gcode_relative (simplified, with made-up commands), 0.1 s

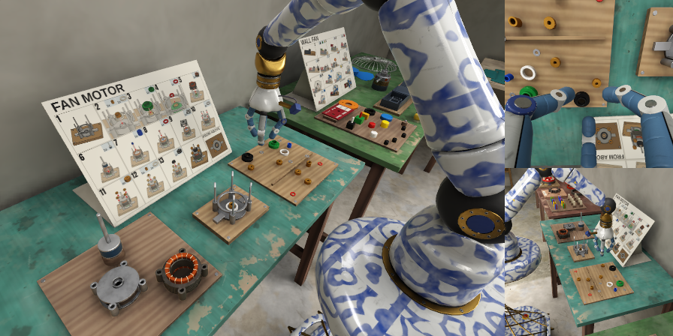R 553 -35 123, -2 0 -100, 34 94 -1, 39, tips 0 -28 146, 24 14 147, -24 14 146. Base. Camera 65 449 542, 58 -54 -62, -63 -77 8

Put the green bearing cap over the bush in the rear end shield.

G91 G1 X9.8 Y-19.4 Z-7.6 A0.1 B-0.6 C0.0 S39.6
